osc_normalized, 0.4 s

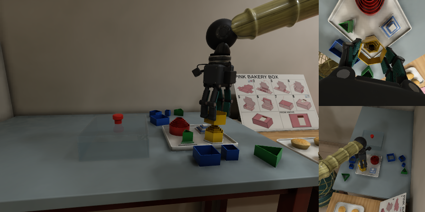R 626 -276 102, 0 -1 -100, 21 -98 1, 64. Camera 234 107 233, 88 -42 -21, -42 -91 1

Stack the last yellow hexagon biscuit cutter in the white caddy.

[0.002, 0.000, -0.207, 0.000, 0.000, 0.000, -0.09]
